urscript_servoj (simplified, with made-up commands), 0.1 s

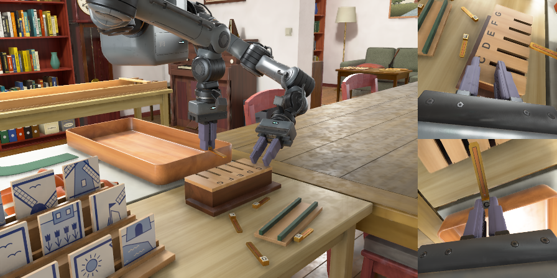R joints 101 57 -118 133 -72 -6 16, 326 -259 98, -4 2 -100, -55 -83 1, 11. L joints 60 -8 -74 48 -52 15 -151, 479 -264 76, -20 -82 -54, -97 24 0, 27. Torso joints 387. Base. Camera 751 -1205 398, -39 88 -26, 92 40 -2
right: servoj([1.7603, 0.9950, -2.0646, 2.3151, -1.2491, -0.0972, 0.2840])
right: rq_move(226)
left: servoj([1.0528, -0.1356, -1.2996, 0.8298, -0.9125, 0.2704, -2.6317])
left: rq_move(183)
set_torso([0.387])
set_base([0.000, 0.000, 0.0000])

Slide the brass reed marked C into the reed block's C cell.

right: servoj([1.6980, 0.8695, -2.0624, 2.3247, -1.2241, -0.1902, 0.2818])
right: rq_move(254)
left: servoj([1.0345, -0.1326, -1.3229, 0.8337, -0.9116, 0.2277, -2.6312])
set_torso([0.385])
set_base([0.000, 0.000, -0.0005])
